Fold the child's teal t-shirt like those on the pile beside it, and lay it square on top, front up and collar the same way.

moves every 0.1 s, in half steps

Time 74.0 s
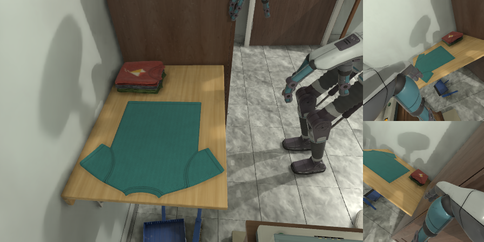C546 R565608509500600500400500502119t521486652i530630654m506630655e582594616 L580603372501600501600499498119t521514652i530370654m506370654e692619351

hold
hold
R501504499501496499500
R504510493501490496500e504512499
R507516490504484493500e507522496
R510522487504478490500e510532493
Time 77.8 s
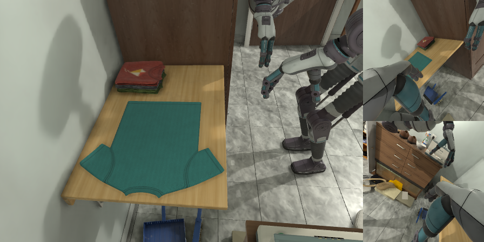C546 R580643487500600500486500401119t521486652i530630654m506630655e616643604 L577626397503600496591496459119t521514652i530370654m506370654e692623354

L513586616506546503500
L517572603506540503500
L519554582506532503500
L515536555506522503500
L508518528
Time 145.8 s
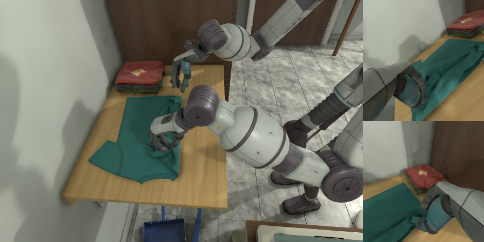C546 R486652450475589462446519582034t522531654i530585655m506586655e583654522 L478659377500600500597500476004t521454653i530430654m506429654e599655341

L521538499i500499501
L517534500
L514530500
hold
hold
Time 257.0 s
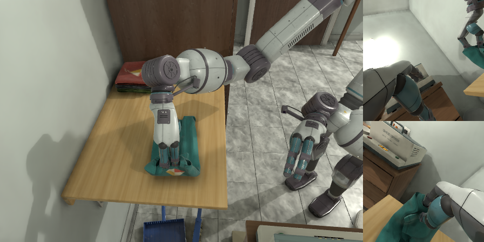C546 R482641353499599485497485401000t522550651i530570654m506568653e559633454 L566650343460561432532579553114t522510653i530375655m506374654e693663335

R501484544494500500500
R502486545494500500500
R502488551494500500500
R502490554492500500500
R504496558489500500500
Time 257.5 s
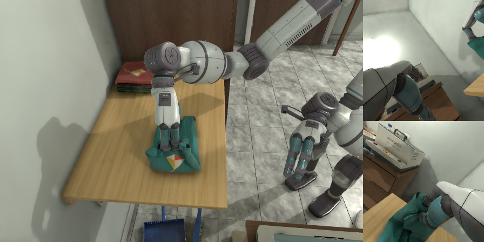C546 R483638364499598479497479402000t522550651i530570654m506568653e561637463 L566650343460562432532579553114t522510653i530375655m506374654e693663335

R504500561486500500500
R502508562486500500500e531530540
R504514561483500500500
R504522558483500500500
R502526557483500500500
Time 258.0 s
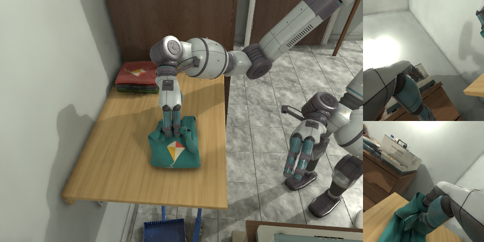C546 R484640379498594466497466406000t522550651i530570654m506568653e568645474 L566650343460562432532579553114t522510653i530375655m506374654e693663335

R502528554483498500500
R502532551486498500500
R502534545486500500500
R502534540486500500500
R501534535486500500500
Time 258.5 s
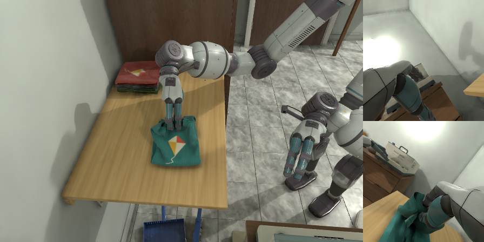C546 R484646390498589454497454411000t522550651i530570654m506568653e577651482 L566650343460562432532579553114t522510653i530375655m506374654e693663335

R500530531489500500500
R500528528489500500500
R501522524492500500500
R503516514494500500500
R501506504
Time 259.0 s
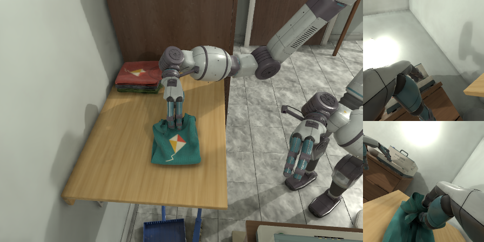C546 R484653397498584446497446416000t522550651i530570654m506568653e582654484 L566650343460562432532579553114t522510653i530375655m506374654e693663335

hold
hold
hold
hold
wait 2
R500502503 L489496506501506499500t500497500i500502500m500503500
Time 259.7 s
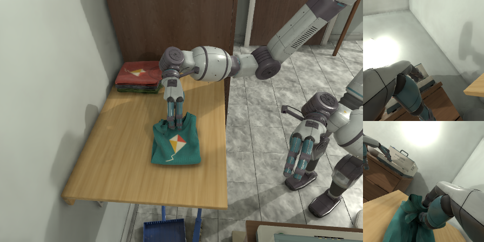C546 R484653397498584446497446416000t522550651i530570654m506568653e582654484 L566650343460562432532579553114t522510653i530375655m506374654e693663335

R499506507 L476490513504510496500t500495500i500504500m500505500
R500510511497500500500 L464486518506514494500t500495500m500505500
R501512513 L460484519507516496500t499495500i500503500m500505500
R501514513497500500500 L459484521507520496500t499495500i500504500m500505500e473492487
R500514514497500500500 L456482521509520494500e469490483
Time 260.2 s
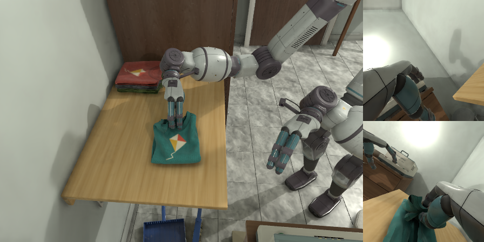C546 R484656400498583444498444417000t522550651i530570654m506568653e583654485 L557647348454567441542575552098t521501653i530382655m506382654e688663334

R500516514 L452480522507522493500t500499500i500499500m500501500
R500516514497500500500 L446480525510524493500t500496500i500501500m500502500
R500516514 L443480528510524493500t501500500i500500499m500501500
R501516513497500500500 L440480528511526492500t500499500i500499500e455486485
R500514511 L438480528511526486500t500502500i500501500e445480481
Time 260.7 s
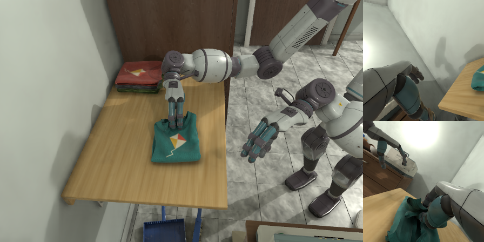C546 R484660403498582442497442418000t522550651i530570654m506568653e585655487 L542642355449574457557567547096t522499653i530381655m506384654e677660331

R501514510 L433480526511528480500e434476481
R500512508 L429482528512528477500e427474485
R500512508499500499500 L428486529512528475500e422470487
R499506504 L425486529513530473500e418466488
L425490529513530473500e417462489
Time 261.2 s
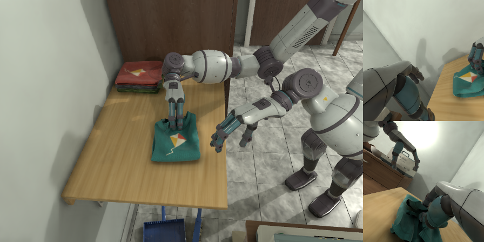C546 R484662405498581442497442419000t522550651i530570654m506568653e586656487 L526640362457586473578550538096t521500653i530384655m506384654e658653328

L423496528513530473500e419460492
R500498500 L422500529514530475500e419456495
L421504528514530475500
L422510526513528473500
L423514525510524476500
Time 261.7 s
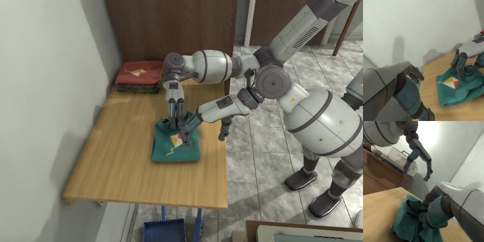C546 R484662405498581442497442419000t522550651i530570654m506568653e586656487 L508641370474596492594527521096t521500653i530384655m506384654e638642327

L425522526509522477500
L428530526506520480500
L433534523504518482500
L442538521503514483500
L448542518502514484500
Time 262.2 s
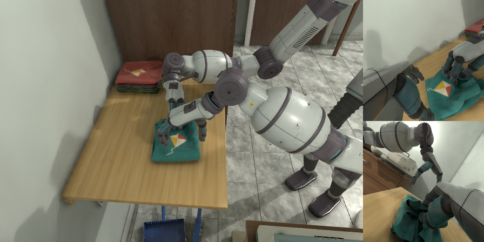C546 R484662405498581442497442419000t522550651i530570654m506568653e586656487 L491648376492600499600508506096t521500653i530384655m506384654e621633333

L457546514502512487500
L467550510500510489500
L479550507501506493500
L486548506
L491544503e506508506
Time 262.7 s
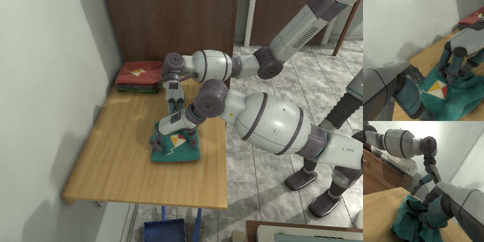C546 R484662405498581442497442419000t522550651i530570654m506568653e586656487 L484661379501600500600499498096t521500653i530384655m506384654e615629339

L496538501e506506503
L497524500
hold
hold
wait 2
L501510499
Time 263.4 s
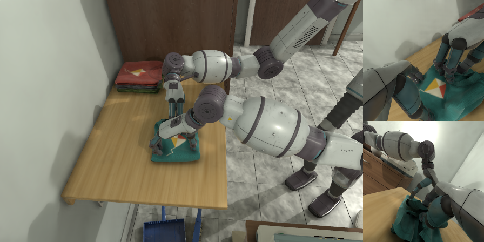C546 R484662405498581442497442419000t522550651i530570654m506568653e586656487 L483665379500600500600500498096t521500653i530384655m506384654e615630339

L501522499
L501524499
L500514500499500501500
Lm500499500
L500504500
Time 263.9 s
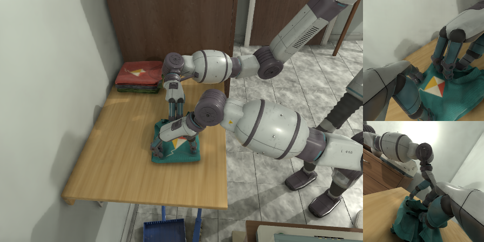C546 R484662405498581442497442419000t522550651i530570654m506568653e586656487 L483668379500600500600500498096t521500653i530384655m506384654e616631340

hold
L500504500
L500506500i499500499
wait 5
Li500500501
Rt502519493i499484494m501496498
R500498500t500507497i499493497m500501500 Li501501501m500498501
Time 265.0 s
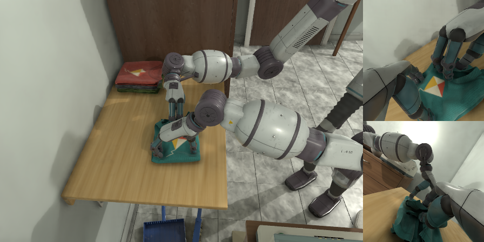C546 R484662405498581442497442419000t522550651i530570654m506568653e586656487 L483669379499600500600501498096t521500653i529383655m506384654e616631340

Rt499493501i500504499m500509501
Rt499487502i500509500m500511501
Rt499486502i501510500m500510501
Ri500507501m500505501 Lm500499500
R500500503501500501500t500497500i500502500
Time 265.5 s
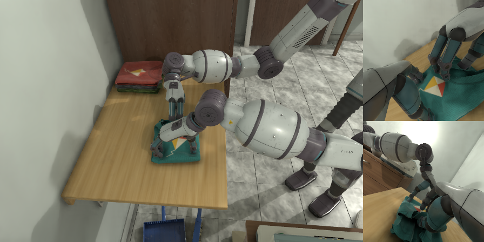C546 R484662405498581442497442419022t521537653i530580654m506580654e586656487 L483669379499600500600501499096t521500653i530384655m506384655e616631340

R500498508504502501500
R501498516506506503500i500499500m500499500 Lt500499499i500500499
R501498521507508501500
R504498524507508501500
R503496525508508503500e513504516
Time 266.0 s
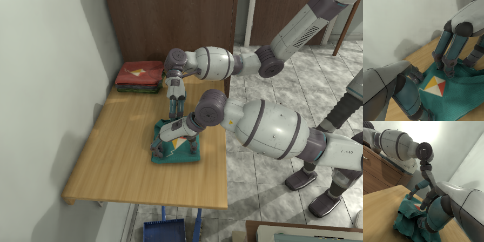C546 R485661409494584446494445416022t521536653i530579654m506579655e588656491 L483669379499600500600501499096t521500652i530384654m506384655e616631340

R503500528510508502500 Lm500499499
R503500531511508503500 Lt500500501
R504500533511510503500 Li499500501
R505502534511514503500
R507504535511516503500
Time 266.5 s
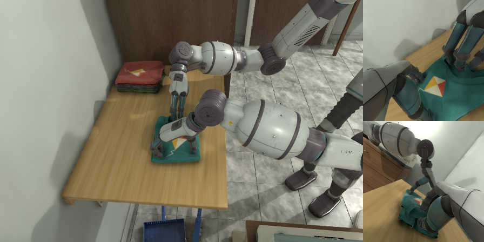C546 R485662417488588455488453412022t521537653i530579654m506579655e593657497 L483669379499600500600501498096t521500653i529384655m506384654e616631340

R505504537511518503500 Lm500499501
R505502537513520504500
R504496535513520504500
R504490533514518503500 Lt501500500i501500500
R503482528513518502500
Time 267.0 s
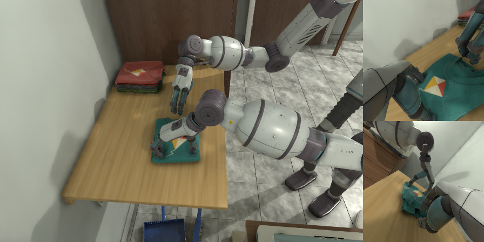C546 R486662426479592466476461411022t521537653i530579654m506579655e600659504 L483669379499600500600501498096t521500653i529384655m506384655e616631340

R498474524511516500500
R498470518511514500500e496498507
R494468511510510499500e487496501 Li500500499
R493470501506506500500 Lt500501500
R490470493
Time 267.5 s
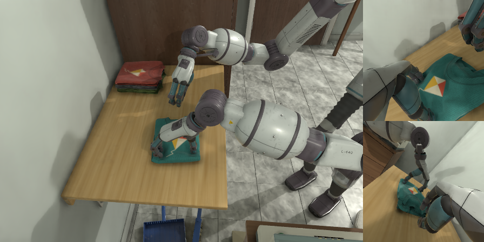C546 R485654431476594477465470411022t521537653i530579654m506579655e598658506 L483668379499600500600501498096t522500653i530384654m506383655e616631339

R490474487
R489476483
R490480482
R490482482 Li500500501
R492486483
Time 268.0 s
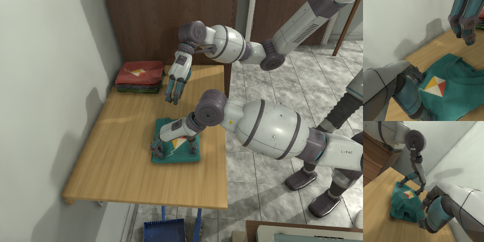C546 R483649428475594478465470411022t521537653i530579654m506579655e593656504 L483669379499600499600501498096t521500653i530384654m506384655e616631340

R492490486
Li499501500
hold
Lm501500500
R500500500
hold
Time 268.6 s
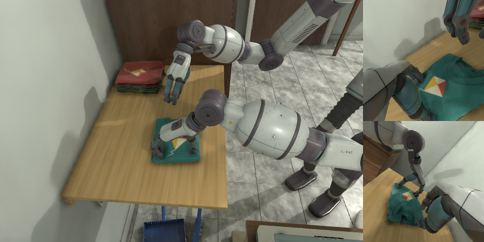C546 R482647425475594478465470411022t521537653i530579654m506579655e591655502 L483669379499600500600501498096t521500653i529384655m506384655e616632340

Re496490524 Lm500499500
Re490476555
Re485464573 L500504500i501499500
Re484460575
Re482456573
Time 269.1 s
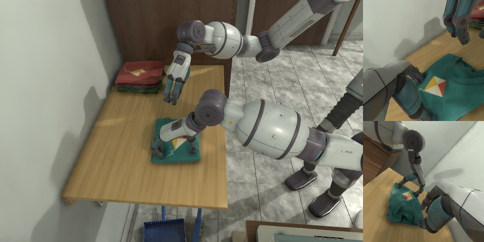C546 R482647425475594478465470411022t521537653i530579654m506579655e588649515 L483669379499600500600501498096t521500653i530384655m506384654e616631340

R500502500e481452572
Re481450569
R500502500e480448565
R497498500 L499500501
Lm499500500
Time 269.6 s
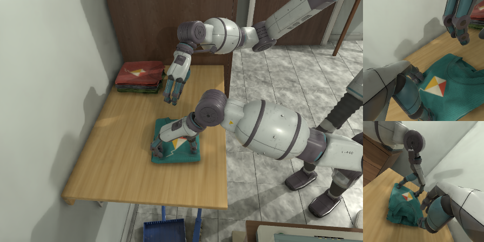C546 R482647425475594478465470411022t521537653i530579654m506579655e586643524 L483668378499600500600501498097t522501653i530383655m506383654e616631339

L499502501t500499500
hold
R500500500501500499500 Lt500499500i499500500
Rt500499500i500502500m500502500
R510498493497504500500t500495500i500505500m500505500 Li499501500
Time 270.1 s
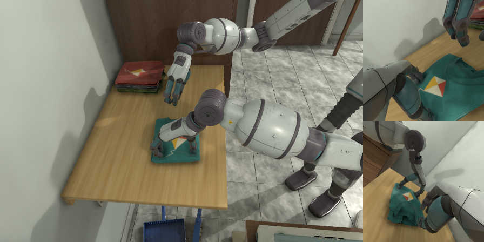C546 R483647425476595478465470411022t521537653i530579654m506579655e586643524 L483668379500600500600500498096t521500653i530383655m505384654e616631340

R526496486494508500500t500492500i500508500m500509500
R541494479493512499500t500489500i500510500m500510500
R548492475490514498500t500489500i500511500m500511500
R555494474487516498500t500488500i500511500m500511500 Li501500500
R561498477487518498500 Lm501500501
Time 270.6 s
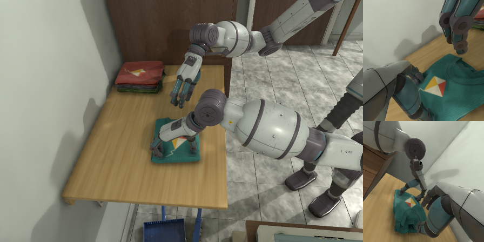C546 R492645420474593474456465418051t521522653i530594654m506594655e595649522 L483668379500600500600500498096t521500653i529384655m505384654e616631340

R565498484486520503500
R569502488486522506500 Lm501500500
R569506494484522507500e611552470
R564508496486522506500e613546464
R557510501487518504500e604536468 Lm500499500
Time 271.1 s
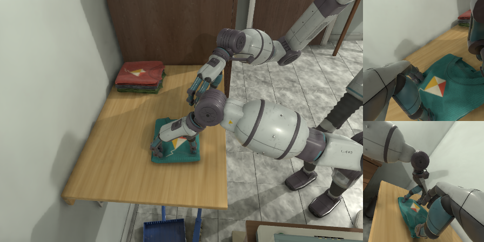C546 R507645417467589468444454431060t521518653i530598654m506598655e619661517 L483668379500600500600500498096t521500653i530384655m506384655e616631340

R547506502490516504500
R530506502494510503500 Lm499500500
R513502499
hold
Li499500500
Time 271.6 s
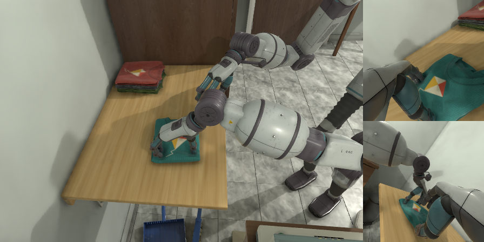C546 R515646417461586466439449439060t521518653i530598654m506598655e632665513 L483668379500600500600500498096t521500653i530384655m506384654e616631340

hold
hold
L500502500
R500502497
hold
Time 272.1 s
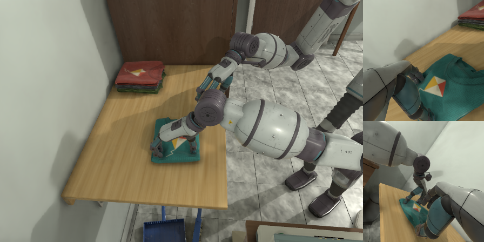C546 R515646417462586466439449439060t521518653i530598654m506598655e632665513 L483668379500600500600500498096t521500653i529384655m506384654e616631340

hold
hold
R518504502497504503500t500498500i500502500m500502500 Li501501500
R538508502494510506500t500495500i500506500m500506500
R557510501491514508500t500491500i500509500m500509500 Lt500501500
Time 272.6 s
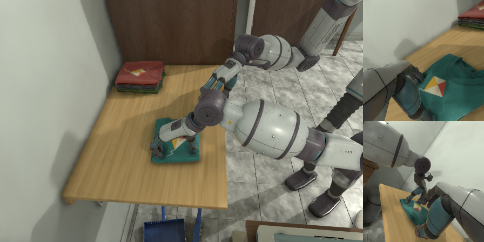C546 R520648417458584465438446443066t521515653i530601654m506602655e638666511 L483668379500600500600500498096t521500653i530384655m505384654e616631340

R565510501490516510500t500492500i500508500m500508500e616506476 Lm501499500
R569512502490518510500i500505500e616494498
R568514501491518508500e607484512
R559512501491516508500e595482511
R550510499493512507500e579484504 Lt500499500i499500500
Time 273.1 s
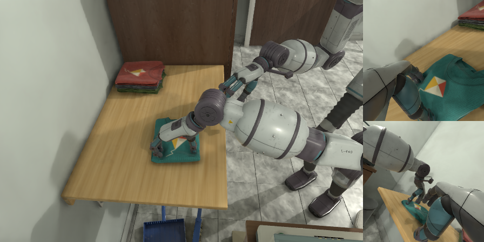C546 R536650418447578466435437457079t521508653i530608654m506608655e665664510 L483668379500600500600500498096t521501653i530384655m506384654e616631340

R530506499496508504500e548490500
Re517496500 Li499499500
Lm499500501
hold
hold
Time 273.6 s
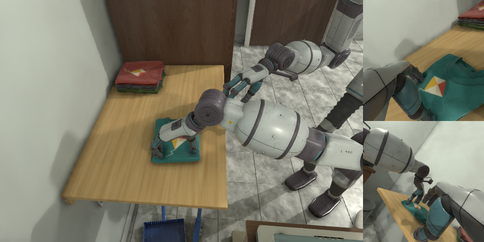C546 R538650417445576466435436459079t521508653i530608654m506608655e672663510 L483668379500600500600500498096t521500653i529383655m505384655e616631340

Lt501500500i501500500
hold
R500502500e490496521 Lm500500499
Re474490545
Re463484562
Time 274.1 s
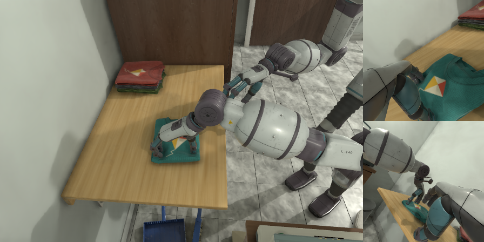C546 R538650417445577466435436459079t521508653i530608654m506608655e669662514 L483668379499600500600501498096t522500653i530384655m506384654e616631340

Re458482563 Li500501500
Re457480562
Re456478560
Re454476559
Re453476558 Lm501500500
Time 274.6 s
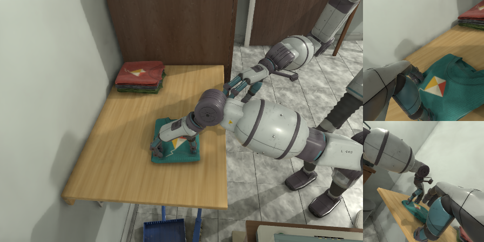C546 R538650418445576466435435459079t521508653i530608654m506608655e658657529 L483668379500600500600500498096t522500653i530384655m506384654e616631340

Re450474555
Re447472555
Re446468553 Lm500500501
Re444466552
Re442464549 Li499500500
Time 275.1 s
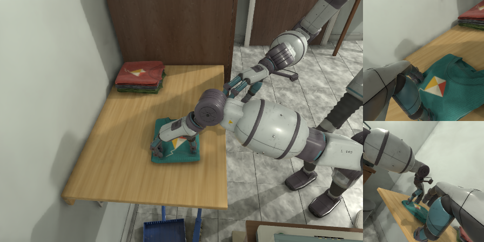C546 R538650418445576466435435460079t521508653i530608654m506608655e645650542 L483668379499600500600500498096t522500653i530384655m506384655e616631340

R500502500e440462548 Lt500500501
Re437460545
R501502499t500499500i500501500m500501500e447464538
R508506503499504504500t500496500i500504500m500504500e498492510 Lt500501500
R518510502496510510500t500495500i500505500m500505500e561526477 Lt500498500i500503501m500501500
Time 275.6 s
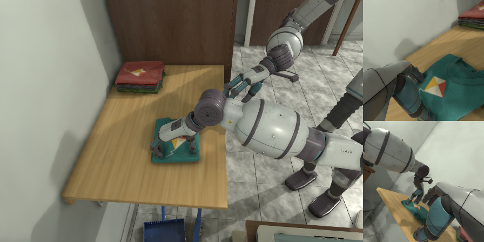C546 R538651418444576466436435460082t521507653i530609655m506609655e634643551 L483668379500600499600500498096t521500654i529384655m506384655e616631340

R528514500493516515500 Lt500493501i500506501m500502500
R531514500493518518500 Lt500490501i500507501m500503500
R534520503493520521500e649542418
R532524505491522523500e644530415 Lt500496500
R534528503491524523500e635520412
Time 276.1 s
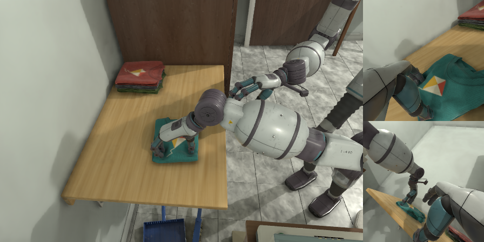C546 R546655419427562472443421477089t521503653i530613655m506613655e667653535 L483668379500600500600500498084t521493655i529390656m506387655e616631340

R533528502491524523500e614512419 Lt500503499i501499499
R534532500493526524500e575506443 Lt500503499m500500499
R531534500491526525500 Lt500503499
R523524500494518520500 Lm500501500
Li500501500
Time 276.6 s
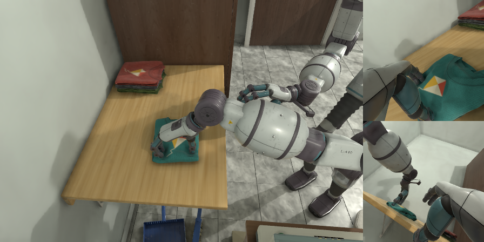C546 R553660419413546484455411491089t521503653i530613655m506613655e684655522 L483668379500600500600500498087t521496653i530389655m506387654e616631340

hold
Lm500501500
hold
Lm500501500
hold
R499500501
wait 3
R510516502500508511500
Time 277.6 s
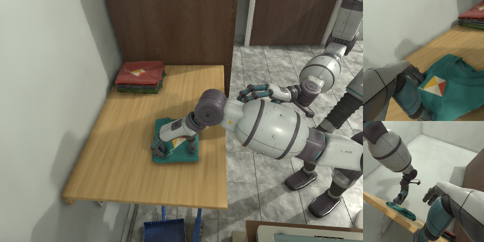C546 R553660420413546484455411491089t521503653i530613655m506613655e684655522 L483668379500600500600500498087t521496653i530390655m506388654e616631340

R520532500498516521500
R525544497498520527500
R520542497498520527500
R517542497500518525500e468522476
R516540499500518525500e455522480
